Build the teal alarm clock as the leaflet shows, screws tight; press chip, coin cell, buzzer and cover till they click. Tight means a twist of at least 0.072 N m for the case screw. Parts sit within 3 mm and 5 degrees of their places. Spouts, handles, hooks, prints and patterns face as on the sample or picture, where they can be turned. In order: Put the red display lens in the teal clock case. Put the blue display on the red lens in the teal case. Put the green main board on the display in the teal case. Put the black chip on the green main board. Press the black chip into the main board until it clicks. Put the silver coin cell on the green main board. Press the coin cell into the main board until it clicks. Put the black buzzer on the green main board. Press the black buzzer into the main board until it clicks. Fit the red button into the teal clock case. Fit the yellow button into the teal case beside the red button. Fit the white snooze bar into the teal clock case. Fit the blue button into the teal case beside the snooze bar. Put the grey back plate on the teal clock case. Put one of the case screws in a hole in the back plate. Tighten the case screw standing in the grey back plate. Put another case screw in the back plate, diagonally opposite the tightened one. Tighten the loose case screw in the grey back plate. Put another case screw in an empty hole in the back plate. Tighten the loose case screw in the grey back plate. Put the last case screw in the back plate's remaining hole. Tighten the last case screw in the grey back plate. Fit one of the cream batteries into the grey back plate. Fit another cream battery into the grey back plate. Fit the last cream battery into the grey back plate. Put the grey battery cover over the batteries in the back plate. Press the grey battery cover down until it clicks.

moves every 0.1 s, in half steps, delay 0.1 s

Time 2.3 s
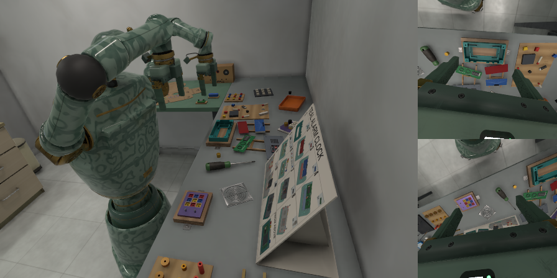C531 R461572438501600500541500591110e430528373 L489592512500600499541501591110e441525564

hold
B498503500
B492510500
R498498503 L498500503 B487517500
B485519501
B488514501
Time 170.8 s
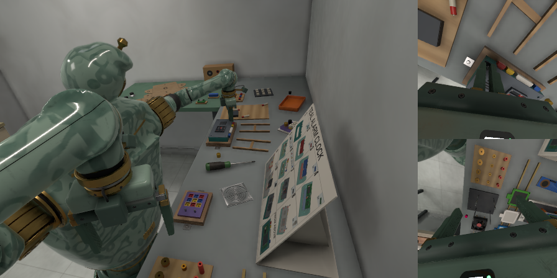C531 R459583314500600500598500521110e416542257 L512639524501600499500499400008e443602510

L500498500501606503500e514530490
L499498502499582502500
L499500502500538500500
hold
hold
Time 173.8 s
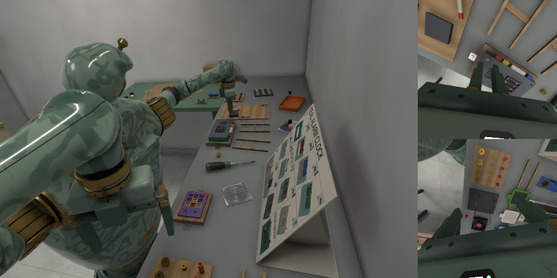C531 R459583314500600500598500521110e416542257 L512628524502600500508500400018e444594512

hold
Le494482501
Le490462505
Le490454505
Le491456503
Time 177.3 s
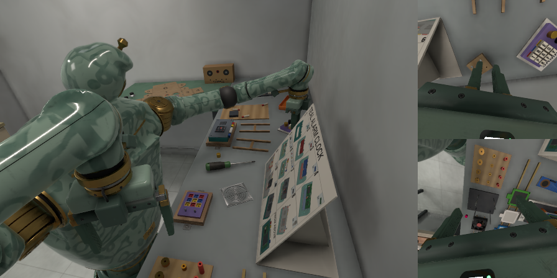C531 R459583314500600500598500521110e416542257 L574621458499600500553501585021e510591479

L552548445500472496500
L533556467499488497500
L517554485
L506540494
L501524498
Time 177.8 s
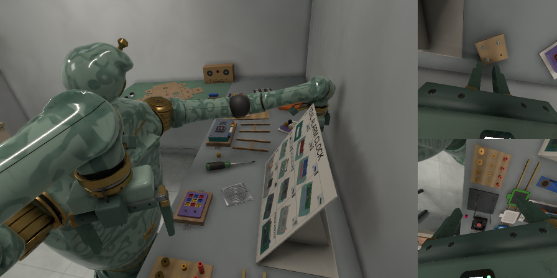C531 R459583314500600500598500521110e416542257 L585632445499600500529500596021e517595463

L500510500
L499502502
hold
hold
L501514503
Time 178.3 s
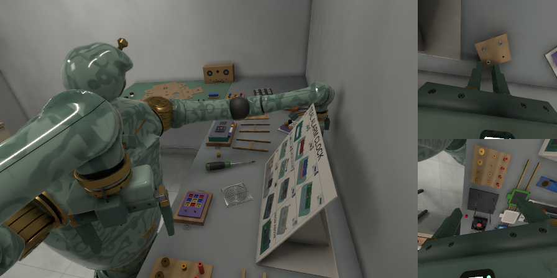C531 R459583314500600500598500521110e416542257 L586637445500600500530500596021e517596463

L502526504
L501530503
L499526502
L500520500
L500512500
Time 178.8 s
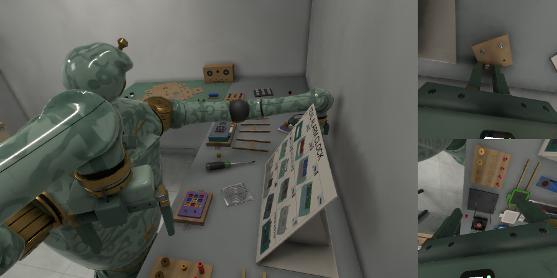C531 R459583314500600500598500521110e416542257 L586643446500600500529500596021e516599463

L498506499
hold
hold
L497498501
L499492502
L500492500
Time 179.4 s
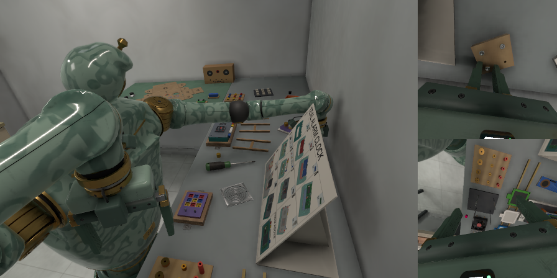C531 R459583314500600500598500521110e416542257 L586645445500600500529500596021e516600463

hold
hold
L499498502501500498479
hold
hold
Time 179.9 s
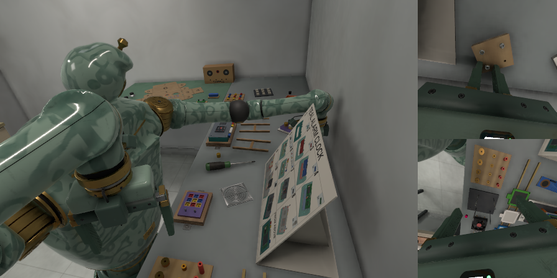C531 R459583314500600500598500521110e416542257 L586644445501600500530500596016e516599463

hold
hold
hold
L498496499
L498484499
L497468501500496500500
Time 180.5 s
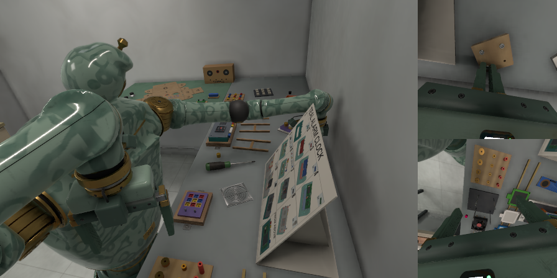C531 R459583314500600500598500521110e416542257 L586644445501600500529500596008e516599463

L490446505500472500500
L476432511498448499500
L452440523498438499500
L425456535500434500500
L409478541499432502500
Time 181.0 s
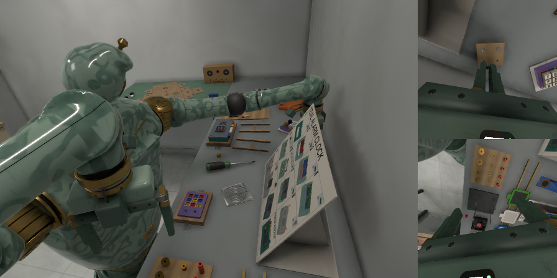C531 R459583314500600500598500521110e416542257 L582631447501600500504500600008e514594472

L404492542497432501500
L405498541497434501500
L404500542499432502500
L404500542498434503500
L402498544497432501500
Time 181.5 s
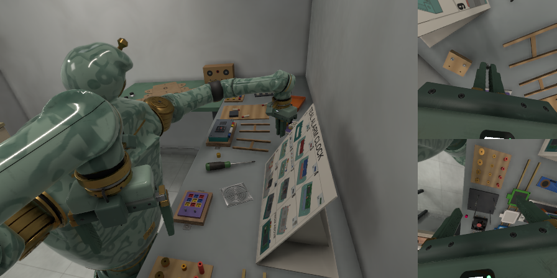C531 R459583314500600501598500521110e416542257 L555627459501600501438500579008e494586496

L402498544497432501500
L405498541499434502500
L406498542499434502500
L405498544500432500500
L404498542500434500500e394446513
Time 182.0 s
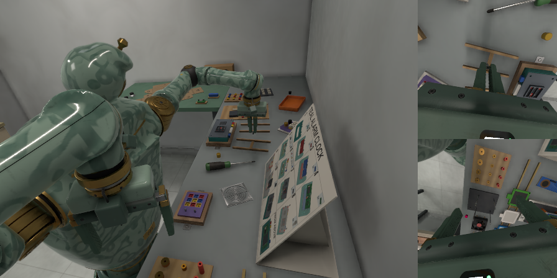C531 R459583314500600500598500521110e416542257 L529627471500600500403500526008e468570509

L404498542500434500500e392452504
L405498544499432502500
L405498544499438502500e393438478
L406502542500460500500
L410506540500484500500
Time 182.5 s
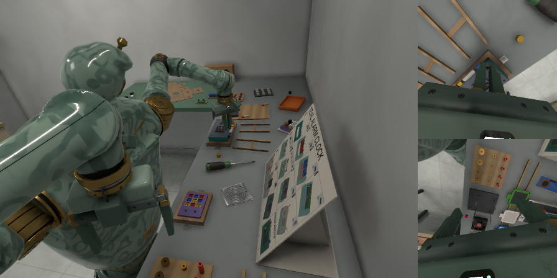C531 R459583314500600500598500521110e416542257 L503628482500600500407500464008e438555509

L429514533e420500480
L453522522e452512490
L476524511e481510497
L490520505502500501500e496508502
L497510501e501506503
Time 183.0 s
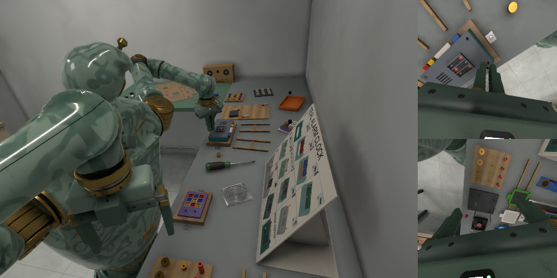C531 R459583314500600500598500521110e416542257 L486632489500600500410500457008e420554504

hold
hold
hold
L498504503
L497510505498500499500
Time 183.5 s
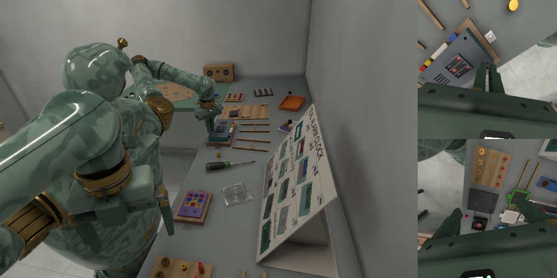C531 R459583314500600500598500521110e416542257 L486634489500600500410500457008e420555504

L497512505
L498510503
L500508500
L500506500
hold
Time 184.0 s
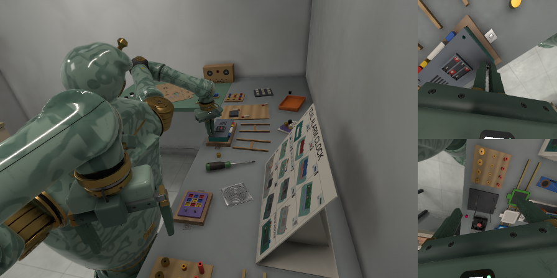C531 R459583314500600500598500521110e416542257 L486637490500600499410500457008e420556505

L498500499
hold
L498502499
hold
L499500502
L501500503
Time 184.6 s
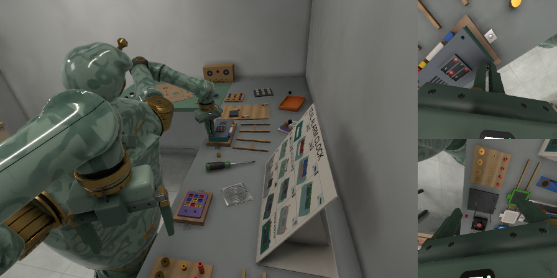C531 R459583314500600500598500521110e416542257 L486637490500600499410500457008e420556505

L502500501
hold
L500500500
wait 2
L500504500
L500506500
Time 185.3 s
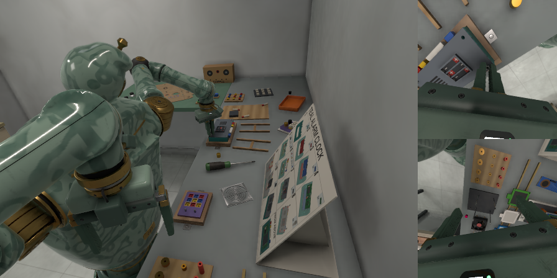C531 R459583314500600500598500521110e416542257 L486637490500600499410500457008e420556505

L500506500
hold
L500504500
L500504500500506500500
L500504500500544500500e492524505
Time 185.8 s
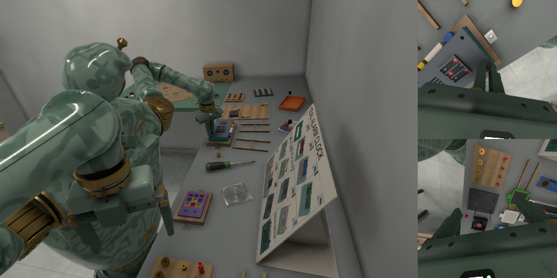C531 R459583314500600500598500521110e416542257 L486638490500600499409500458008e420556505

L500504500500586500500e488538507
L500504500499602502500e488540507
L500504500499608502500e491540506
L500504500501608503500e493540507
L500502500502608501500e492540505
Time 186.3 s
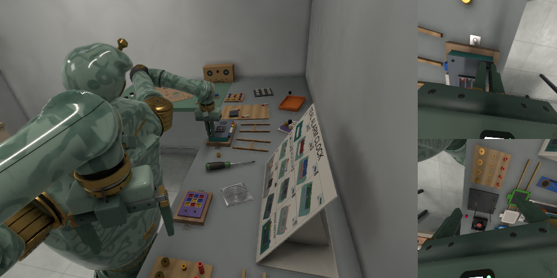C531 R459583314500600500598500521110e416542257 L486638490500600499408500538008e418565506

L500502500499606502500e492540505
L500502500499606502500e493540503
L499502502500606500500e494540501
L499502502502608501500e494542501
L499502502502606501500e496542500
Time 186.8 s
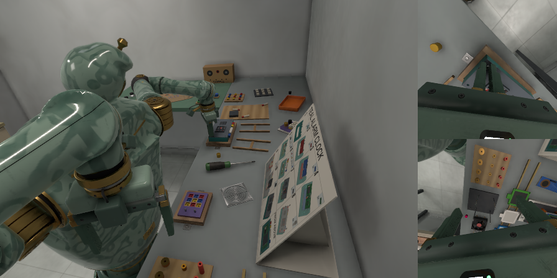C531 R459583314500600500598500521110e416542257 L486639490500600499484501599008e416575507

L499502502501606503500e500540500
L499502502501606503500e496542500
L499502502500608500500
L499502502500606500500e500542496
L499502502502604501500e503548495
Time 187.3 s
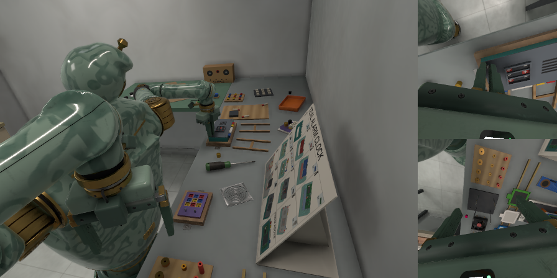C531 R459583314500600500598500521110e416542257 L486639489501600499575500566008e415586507

L501502503502606501500e503546495
L501502503502608501500e504544493
L501502503500604500500e505542492
L501502503501604503500e509542494
L501502503502606501500e506526494
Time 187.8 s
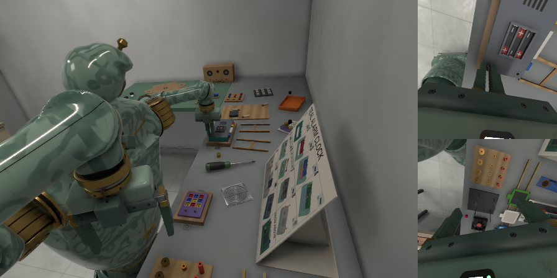C531 R459583314500600500598500521110e416542257 L486639489501600499598499481008e416598505

L501502503500606500500
L501502503500606500500e501510498
L501502503502606501500e502502501
L501502503502606501500e502502501
L501502503499606502500e502502501
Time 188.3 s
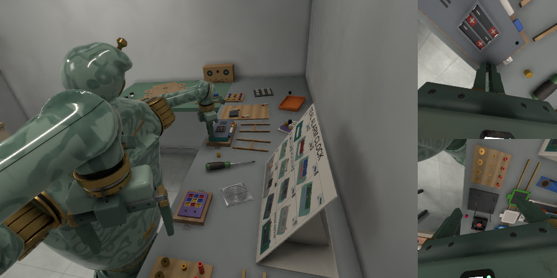C531 R459583314500600500598500521110e416542257 L486639490501600499526499403008e417602504

L501502503499606502500e502502501
L501502503500598500500
L502502501500560500500
hold
hold
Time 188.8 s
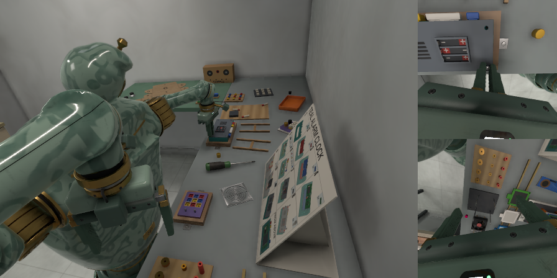C531 R459583314500600500598500521110e416542257 L486639490500600499451499413008e417603504

hold
L500500500500500500510
L500500500500492500506
L500500500501456498500
L500498500501418498500
L500498500499402497500e488460507
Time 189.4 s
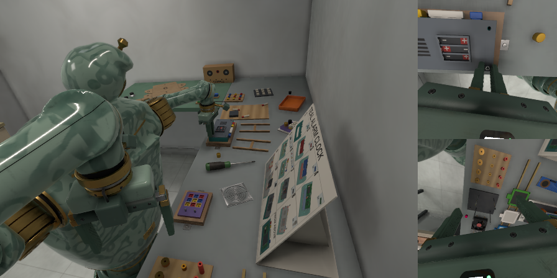C531 R459583314500600500598500521110e416542257 L486639490500600499464499407014e417601505

L499500502499398497500e495464504
L499500502501398498500
L500498500501398498500e494460506
L498498499499400497500
L500500500498400499500e498464503
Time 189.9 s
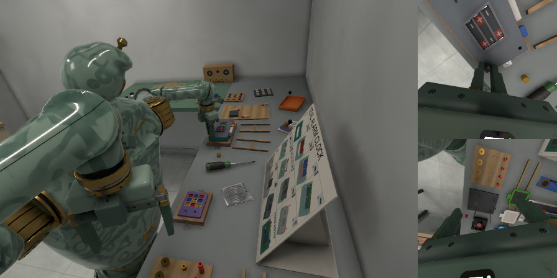C531 R459583314500600500598500521110e416542257 L486639490500600500548500412014e415590506

L500500500498398499500
L500500500501398498500e501464503
L498500499501398498500
L498500499498398499500e503464499
L499498502498398499500
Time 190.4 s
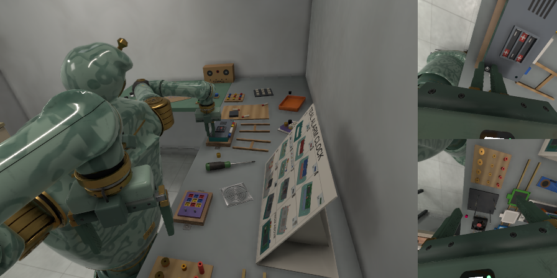C531 R459583314500600500598500521110e416542257 L486639490501600500600499491014e416579507

L499498502501398498500e506464499
L500500500501398498500
L500500500499398497500e507466497
L498500499498398499500
L498500499498398499500e509466497
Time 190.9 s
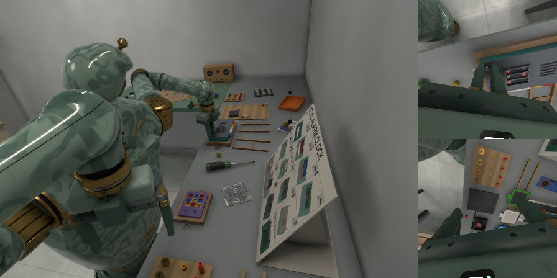C531 R459583314500600500598500521110e416542257 L486639490500600500564499577014e417568507

L500498500500398500500
L500498500501396498500e510466495
L498500499499396497500
L497500501499400497500e509470494
L499498502498398499500
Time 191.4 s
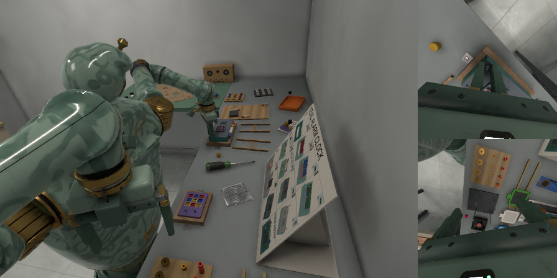C531 R459583314500600500598500521110e416542257 L486639490500600500462500592014e420558505

L500500500498404499500e513470494
L500500500500442500500
L500500500500480500500
hold
L498498499500500500486
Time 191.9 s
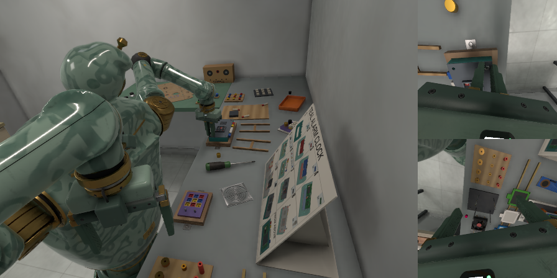C531 R459583314500600500598500521110e416542257 L486639490500600499413500550014e423552504

hold
hold
hold
L500500500500508500500
L500500500500546500500e491518503
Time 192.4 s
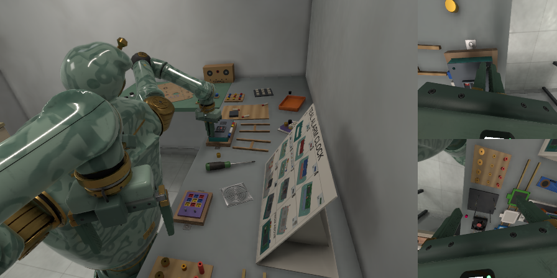C531 R459583314500600500598500521110e416542257 L486639490500600499413500550008e423552504

L499498502500584500500e485532505
L499498502500600500500e487538506
L500500500502602501500
L500500500502602501500e491534506
L500498500501604503500e488540507
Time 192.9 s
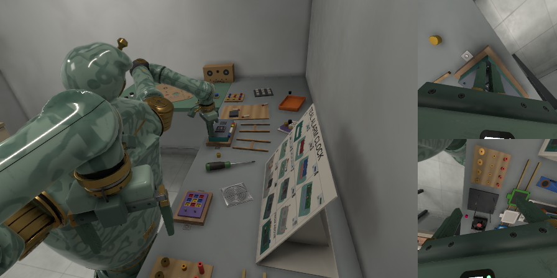C531 R459583314500600500598500521110e416542257 L486639490500600499460501592008e420559505

L499498502501604503500
L499500502499604502500e492536505
L499500502500604500500e491542503
L499500502502604501500e493540503
L499498502502604501500
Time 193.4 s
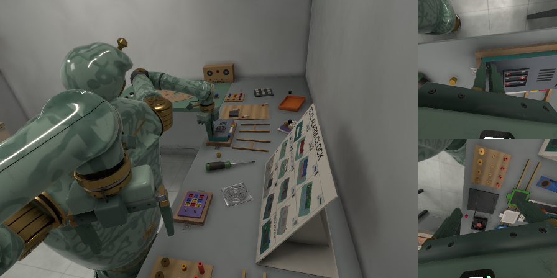C531 R459583314500600500598500521110e416542257 L486639490500600499562500578008e417570507

L501498503500602500500e496538500
L501498503500604500500e496542500
L499500502502604501500e496540500
L499500502502604501500e498540499
L501498503502604501500e501540498
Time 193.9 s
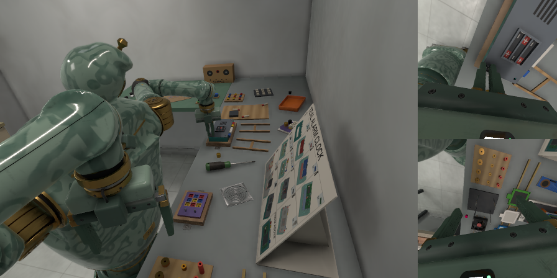C531 R459583314500600500598500521110e416542257 L486639490501600499600499490008e415580507

L499498502501604503500e498538499
L499500502502602501500
L502500501500602500500e500542496
L499498502499604502500
L499498502501604503500e508542495
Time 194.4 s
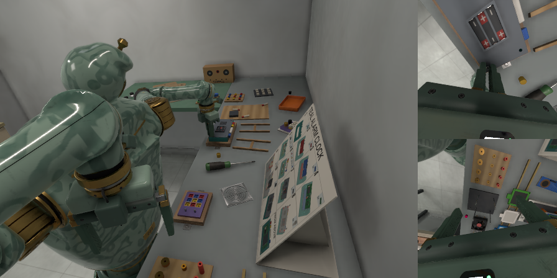C531 R459583314500600500598500521110e416542257 L486639490501600499546499411008e415591506

L500498500502602501500
L500498500500604500500e510540492
L499500502499604502500
L500500500499602502500e507538493
L500498500502594501500
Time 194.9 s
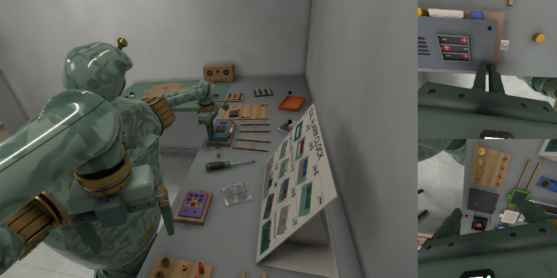C531 R459583314500600500598500521110e416542257 L486639490501600499459499409008e417602504

L500498500500560500500
hold
L497498501500502500500
hold
L500500500
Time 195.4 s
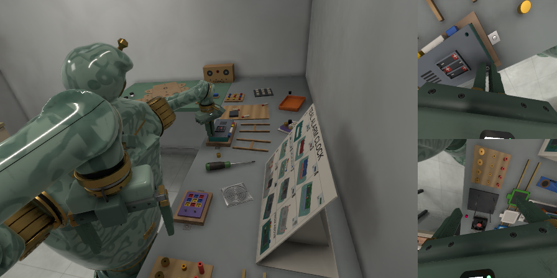C531 R459583314500600500598500521110e416542257 L486639490501600499416500445008e418607503

L500500500500500500510
L499498502500500500506
L498498503500492500500e498500499
L497500501500456500500e496488502
L498500499500418500500
L500498500500400500500e493462510
